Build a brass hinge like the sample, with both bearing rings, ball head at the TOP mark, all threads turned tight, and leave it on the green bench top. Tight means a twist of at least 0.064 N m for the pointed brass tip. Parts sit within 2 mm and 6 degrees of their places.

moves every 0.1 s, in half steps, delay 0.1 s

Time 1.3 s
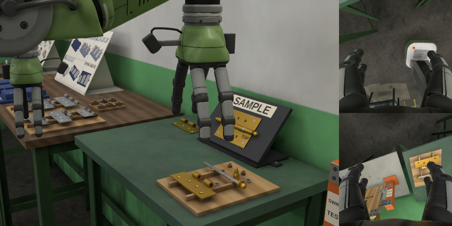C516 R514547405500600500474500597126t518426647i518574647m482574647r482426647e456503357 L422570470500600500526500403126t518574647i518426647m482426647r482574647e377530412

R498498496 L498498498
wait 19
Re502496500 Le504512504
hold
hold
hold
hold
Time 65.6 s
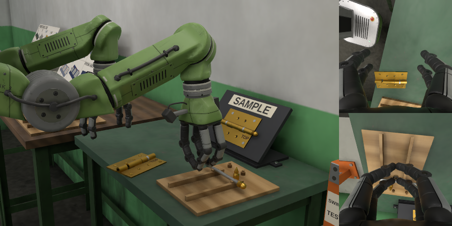C516 R518586455517598494435516575000t518495646i518508646m482509645r482491646e441546422 L459586512500600500567500574104t518560647i518440647m482440647r482560647e385539496

R465492515479454464500
R469496514479454466500
R471498512478454468500
R471500512477454468500
R471500510477454468500
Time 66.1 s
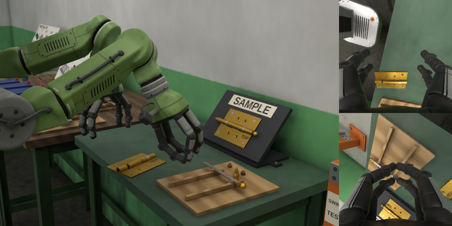C516 R511584459548587490421547540000t518495646i518508646m482509645r482491646e427551415 L459586512500600500567500574104t518560647i518440647m482440647r482560647e385539496

R471500510477454468500
R471500510477454468500
R471502510477454468500
R473502510477454468500
R473502508475456468500
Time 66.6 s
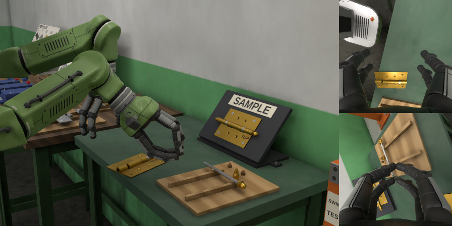C516 R504583462576565501436576488000t518495646i518508646m482509645r482491646e412555398 L459586512500600500567500574104t518560647i518440647m482440647r482560647e385539496

R473504508473458466500
R473504510473458464500
R473504510471460464500
R471506510471460464500
R473506510471460464500
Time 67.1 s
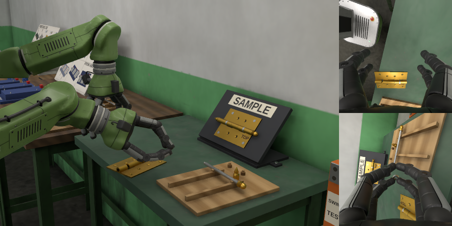C516 R498584466588543518470582451000t518495646i518508646m482509645r482491646e408555386 L459586512500600500567500574104t518560647i518440647m482440647r482560647e385539496

R473506510471462464500
R473506508471464464500
R471506510469464461500
R469506512469464459500
R469508514469464459500
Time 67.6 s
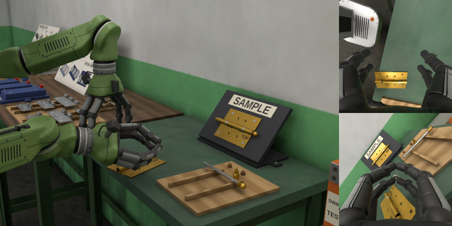C516 R491585469589521540518566427000t518495646i518508646m482509645r482491646e405554375 L459586512500600500567500574104t518560647i518440647m482440647r482560647e385539496

R467508513469466459500
R465508515469468459500
R460512519469468459500
R456518521469468459500
R452526522473472464500
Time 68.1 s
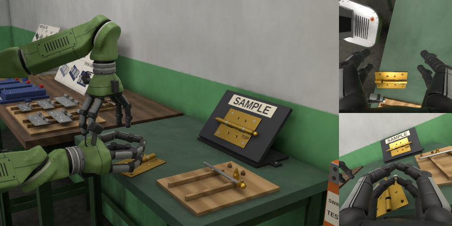C516 R480587474576504565563522426000t518495646i518508646m482509645r482491646e398556371 L459586512500600500567500574104t518560647i518440647m482440647r482560647e385539496

R454530522478478470500
R471524516487488481500
R489514507
R498506502
hold
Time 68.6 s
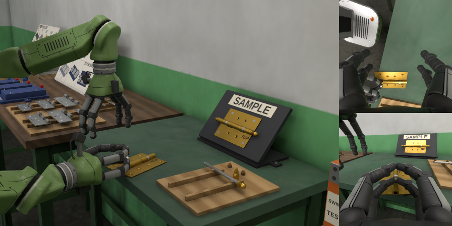C516 R473593478567500574574500433000t518495646i518508646m482509645r482491646e401558370 L459586512500600500567500574104t518560647i518440647m482440647r482560647e385539496

hold
R498498500
hold
R500500500498500502500
R502498500487498511500
R504496498474496522500t500502499
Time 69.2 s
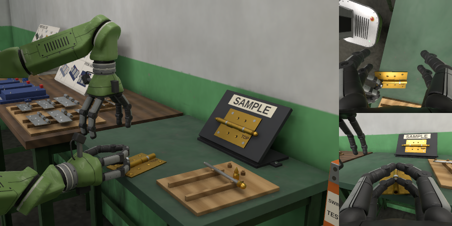C516 R473594478567501574574500433000t518495646i518508646m482509645r482491646e401558370 L459586512500600500567500574104t518560647i518440647m482440647r482560647e385539496

R500494500478494518500 L498498500
hold
R498500502
R498504500
hold
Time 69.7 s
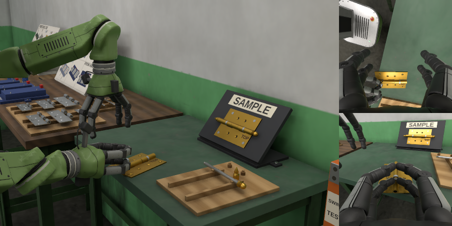C516 R473594479563518575576500436000t518495646i518508646m482509645r482491646e396553371 L459586512500600500567500574104t518560647i518440647m482440647r482560647e385539496

hold
hold
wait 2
R500500502
hold
hold
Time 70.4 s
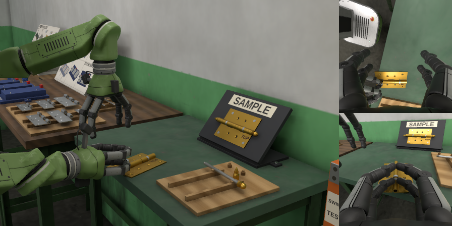C516 R473594479563518575576500436000t518495646i518508646m482509645r482491646e397553371 L459586512500600500567500574104t518560647i518440647m482440647r482560647e385539496

hold
hold
hold
hold
R498500500
R498502500
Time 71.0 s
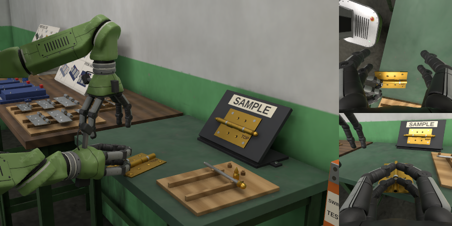C516 R473594479563518575576500436000t518495646i518508646m482509645r482491646e397553371 L459586512500600500567500574104t518560647i518440647m482440647r482560647e385539496

hold
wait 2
Rt500499499i500499499m500499499r500501499
Rt500494500i500504500m500503500r500497500
Rt500491501i500507501m500505501r500495501
Rt500492501i500507501r500494502
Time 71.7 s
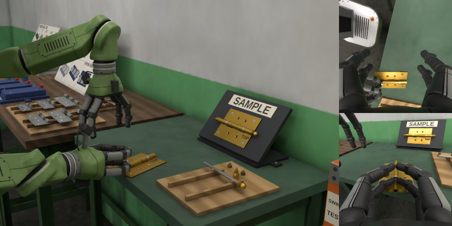C516 R473595479563518575576500436002t518491646i518509646m482510645r482490645e397553371 L459586512500600500567500574104t518560647i518440647m482440647r482560647e385539496

Rr500496501
Ri500502500
Rt500501500
Rt500501500
R500488500i500499500
R500476498
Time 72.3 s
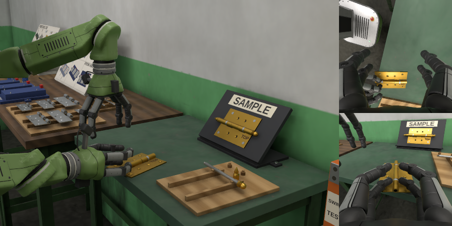C516 R473594479563518575576500436013t518486647i518515647m482514646r482485647e397553371 L459586512500600500567500574104t518560647i518440647m482440647r482560647e385539496

R505470486
R514466477
R518464471500500502500
R519466469
R518468471
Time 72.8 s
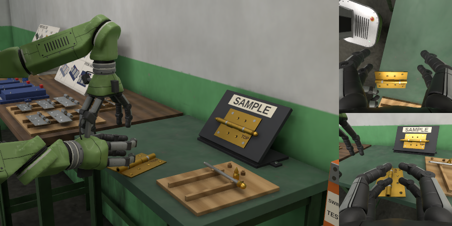C516 R477586473564519575576501435012t518486647i518514647m482514646r482485647e387553372 L459586512500600500567500574104t518560647i518440647m482440647r482560647e385539496

R511476483
hold
hold
hold
Rt500499500i500501500
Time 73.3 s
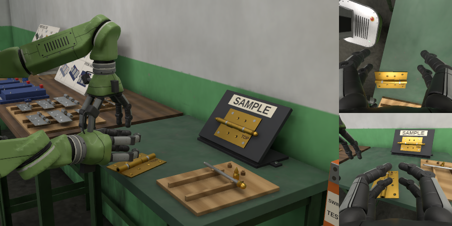C516 R479582470563518575577501436012t518486647i518514647m482514646r482485647e378555378 L459586512500600500567500574104t518560647i518440647m482440647r482560647e385539496

Rt500491503i500509503m500509503r500492503
Rt500476505i500528506m500528506r500473506
Rt500457503i500547503m500544503r500453503
Rt500451497i500549497m500549497r500451497
Rt500466495i500534494m500535494r500465494
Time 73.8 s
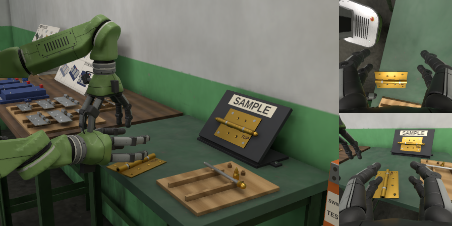C516 R479582470563518575576501436097t518444651i518557652m482555651r482444652e378555378 L459586512500600500567500574104t518560647i518440647m482440647r482560647e385539496

Rt500483496
Rt500494498
Rt500497499i500503499
hold
Rm500501500
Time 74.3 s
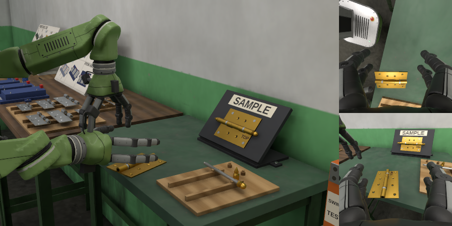C516 R479582470563518575576501436126t518425646i518574647m482573646r482426647e378555378 L459586512500600500567500574104t518560647i518440647m482440647r482560647e385539496

Rt500501500
hold
Re502486498
Re506482500
Re506478500
Re506474500
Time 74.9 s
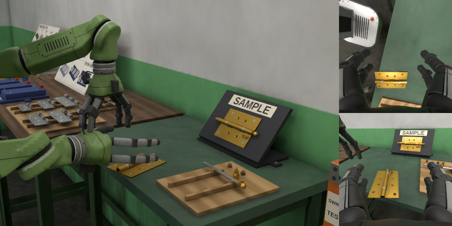C516 R478582470563518575576501436126t518426646i518574647m482574646r482426647e378554378 L459586512500600500567500574104t518560647i518440647m482440647r482560647e385539496

Rt500502500i500499500m500498500r500501500e508472503
R506500498502504500500t500507500i500493500m500493500r500507500
R516500495504508502500t500512500i500488500m500488500r500512500
R533504491505518506500t500511500i500489500m500488500r500511500
R551506484509528511500t500508500i500489500m500488500r500510500
R556504482513530513500t500506500i500489500m500488500r500510500
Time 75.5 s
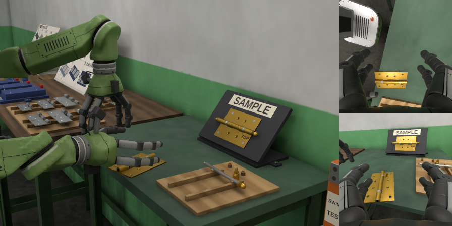C516 R484583469570518569570506429107t518439647i518562647m482561647r482439647e381555378 L459586512500600500567500574104t518560647i518440647m482440647r482560647e385539496

R552502482513530515500t500504500i500489500m500488500r500510500
R545502484509530515500t500505500i500489500m500488500r500510500e535470513 Le500500500
R543502483509532519500t500506500i500489498m500488495r500510499e534506503
R550502482510540527500t500508500i500489493m500488490r500510495
R551504484513546537500t500509500i500488488m500487485r500511490e549506510
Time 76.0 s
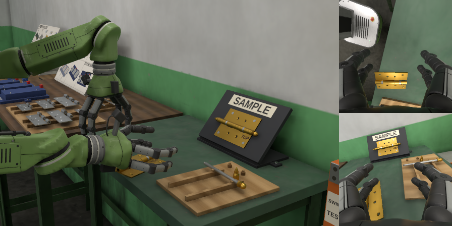C516 R497582464583519553549521415081t518448647i518545646m482542644r482454647e389548382 L459586512500600500567500574104t518560647i518440647m482440647r482560647e385540496

R539510489511542537500t500509497i500488486m500489489r500513485e547514516
R533498493512538531500t500509493i500489490m500490493r500511488e540518521
R531494492512536529500t500509490i500490495m500490498r500510493
R531494492512536531500t500511487i500491499m500493499r500510498
R531494492510536531500t500510491i500495500m500495500r500511500
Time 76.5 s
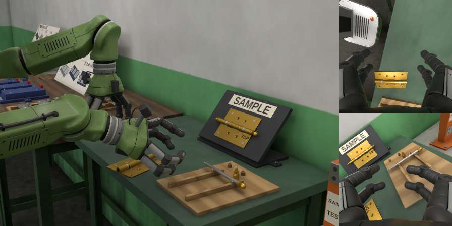C516 R508584461588542525506541409047t518463638i518527631m482524631r482472631e400551388 L459586512500600500567500574104t518560647i518440647m482440647r482560647e385540496

R533494493510536531500t500508494i500495500m500495500r500505500
R533496491510534531500t500507498i500495500r500505500
R531496490509532533500t500507499
R531494490509532533500t500506500
R531496492509532533500t500505500
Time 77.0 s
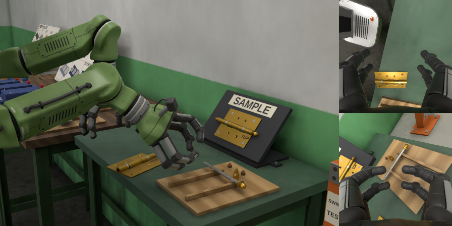C516 R517584458576565504465545418026t518477631i518519631m482519631r482481631e412550401 L459586512500600500567500574104t518560647i518440647m482440647r482560647e385540496

R531498490509532535500t500504500
R531496490509532535500t500501500i500497499m500497499r500503499
R531496490509530535500i500499500m500499500r500500499
R533500491509528537500t500501500m500501500r500499500
R535504489509524539500i500501500m500501500
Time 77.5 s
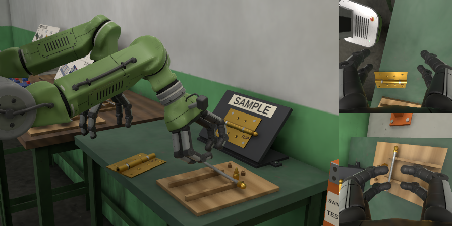C516 R525585455550586492431534436021t518480631i518517630m482517630r482483630e429546416 L459586512500600500567500574104t518560647i518440647m482440647r482560647e385540496

R537508487511518541500
R539512485511514543500
R539514485511508541500
R537514487511504539500
R529512490510502529500
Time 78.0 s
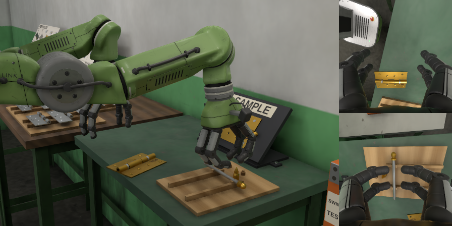C516 R535589452512599496414509449020t518482631i518518631m482518630r482482631e454536424 L459586512500600500567500574104t518560647i518440647m482440647r482560647e385540496

R519506493507500517500
R506500495503500508500
hold
hold
R498498502
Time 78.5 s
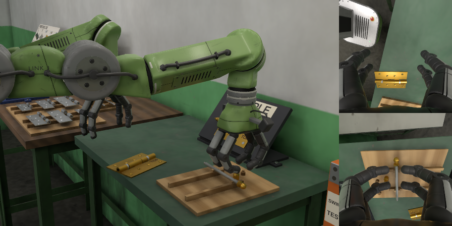C516 R538590451500600500413500450020t518482631i518518631m482518630r482482631e466531425 L459586512500600500567500574104t518560647i518440647m482440647r482560647e385540496

R498500502
R498510500
R494524500
R494528500
R496528498
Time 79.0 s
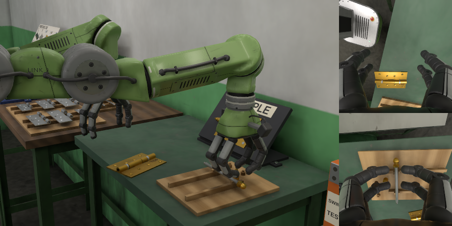C516 R538594451500600500414500450020t518482631i518518631m482518630r482482631e465532425 L459586512500600500567500574104t518560647i518440647m482440647r482560647e385540496

R498524498
R498518500
R498508500
R498502500
hold
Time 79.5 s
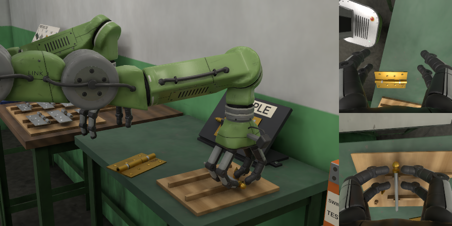C516 R538599451500600500414500450020t518482631i518518631m482518630r482482631e465535425 L459586512500600500567500574104t518560647i518440647m482440647r482560647e385540496

hold
Rt500502500i500498500m500499500r500502500
Rt500505500i500495500m500495500r500505500
Rt500505500
Rt500504500i500495500m500495500r500505500
Rt500503500i500495500m500495500r500505500
Rt500503500i500501500m500495500r500505500
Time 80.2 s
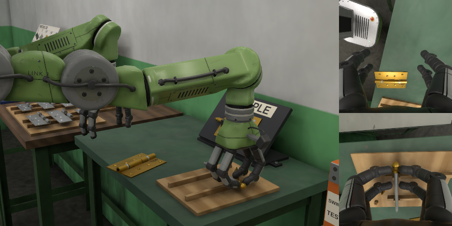C516 R538599451500600500413500450010t518487631i518513631m482513630r482487631e465535425 L459586512500600500567500574104t518560647i518440647m482440647r482560647e385540496

Rt500498500i500501500m500495500r500505500
Rm500500501r500505500
Rm500501500r500502500
R498494500t500505498i500493497m500494497r500505497
R496486500t500509495i500488493m500488492r500510492
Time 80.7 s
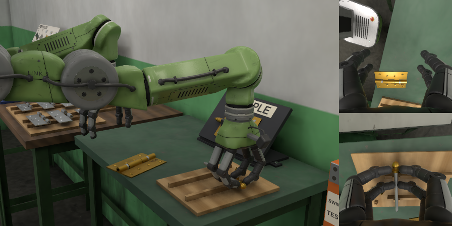C516 R538599451500600500413500450012t518486631i518514631m482511631r482492631e465535425 L459586512500600500567500574104t518560647i518440647m482440647r482560647e385540496

R496462504500498500500t500511494i500485491m500484490r500514490
R495440512500492500500i500485491
R485454537500472500500
R475480562500452500500
R470496576500444502500
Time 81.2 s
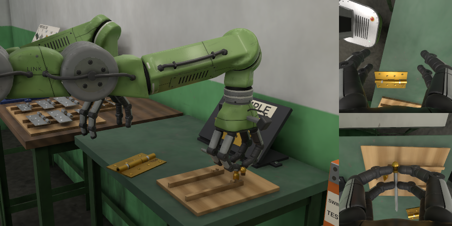C516 R537589454500600500419500442008t518488630i518513630m482510631r482491631e464531426 L459586512500600500567500574104t518560647i518440647m482440647r482560647e385539496

R472500578500442502500
R472502576502444502500
R472502574502444502500
R472500574502444500500
R472500574502444500500
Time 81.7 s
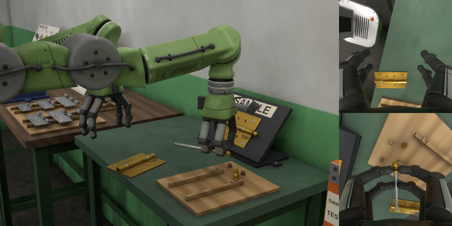C516 R529590475499600499460499408008t518488630i518513630m482510631r482491631e464528435 L459586512500600500567500574104t518560647i518440647m482440647r482560647e385540496

R470500574500444502500
R470500574500444502500
R472500574502444500500
R474500574502444500500
R472502574502444502500
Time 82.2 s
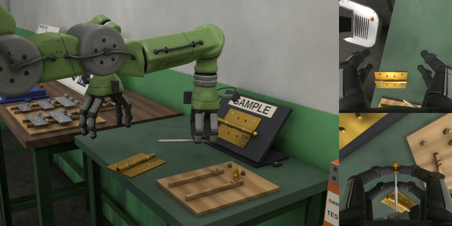C516 R522591496498600498513499401008t518488630i518513630m482510631r482491631e464524447 L459586512500600500567500574104t518560647i518440647m482440647r482560647e385540496

R472504572502444502500
R475514564502450500500
R478522554502458500500
R483528541502468500500
R487528533502474500500
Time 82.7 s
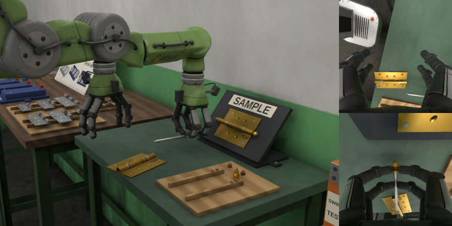C516 R516594514497600497558499418008t518488630i518513630m482510631r482491631e466520459 L459586512500600500567500574104t518560647i518440647m482440647r482560647e385540496

R488528527502478500500
R488526525502480500500
R490522519502484500500
R495512512502490500500
R498504504
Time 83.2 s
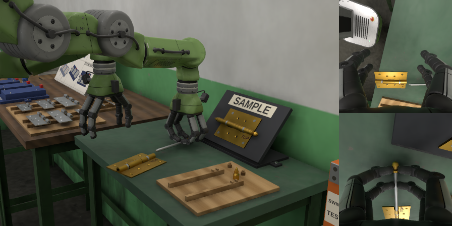C516 R513602523497600497574500432008t518488630i518513630m482510631r482491631e467519467 L459586512500600500567500574104t518560647i518440647m482440647r482560647e385540496

hold
Re493534491
hold
hold
Re496514496
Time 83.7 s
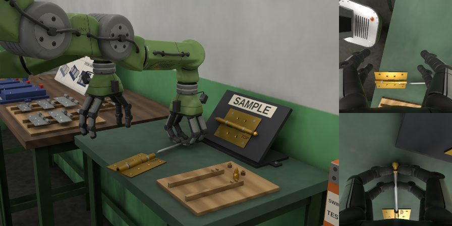C516 R513603524497600498575501434008t518488630i518513630m482510631r482491631e467521467 L459586512500600500567500574104t518560647i518440647m482440647r482560647e385540496

hold
hold
R496498496
hold
R496498496500500498500e496510496
